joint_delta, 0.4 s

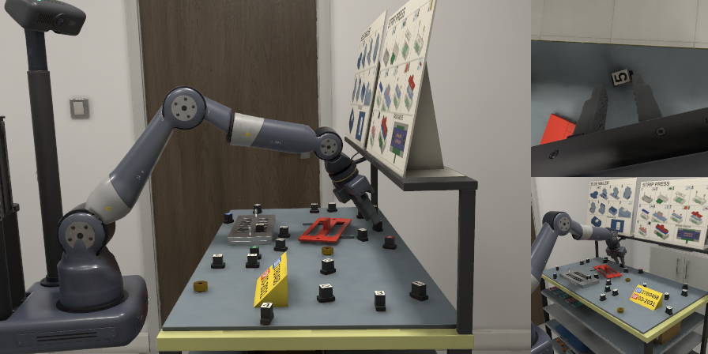R joints 2 47 55 9 48 -17, 744 5 45, 52 10 -85, 18 -98 0, 31. Torso joints 363. Base. Camera 351 -1225 342, 11 98 -15, 99 -11 -4

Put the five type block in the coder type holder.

R502522480502497497500
